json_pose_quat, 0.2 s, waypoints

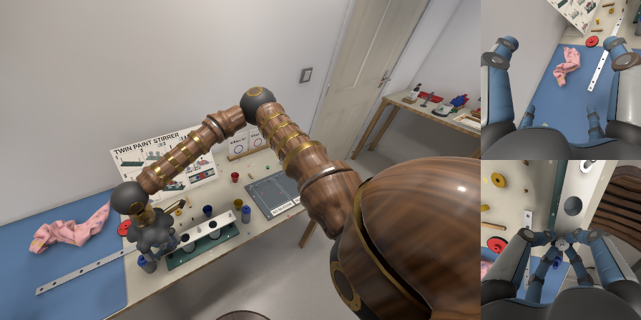R 475 69 116, 2 0 -100, -85 52 -1, 29, tips 0 -26 181, 23 2 177, 2 23 179, -19 -1 174. L 556 537 310, 66 -53 -54, -56 -82 12, 195, tips 0 110 179, 110 0 179, 0 -110 179, -110 0 179. Base. Camera 108 -36 774, 64 -35 -68, -48 -88 0
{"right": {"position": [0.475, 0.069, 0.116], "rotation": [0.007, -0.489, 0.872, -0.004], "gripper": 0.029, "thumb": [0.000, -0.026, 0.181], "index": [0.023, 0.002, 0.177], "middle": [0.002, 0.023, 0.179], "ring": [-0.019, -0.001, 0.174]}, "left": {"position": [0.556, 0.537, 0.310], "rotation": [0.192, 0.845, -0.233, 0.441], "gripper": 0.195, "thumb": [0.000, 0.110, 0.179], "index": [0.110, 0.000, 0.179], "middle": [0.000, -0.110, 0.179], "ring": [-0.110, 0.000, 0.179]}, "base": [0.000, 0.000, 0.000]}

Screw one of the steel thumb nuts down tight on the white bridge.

{"right": {"position": [0.474, 0.068, 0.115], "rotation": [0.004, -0.441, 0.898, -0.001], "gripper": 0.015, "thumb": [0.000, -0.009, 0.173], "index": [0.011, -0.001, 0.171], "middle": [0.002, 0.004, 0.169], "ring": [-0.009, 0.001, 0.170]}, "left": {"rotation": [0.195, 0.845, -0.235, 0.440]}, "base": [0.000, 0.000, -0.001]}
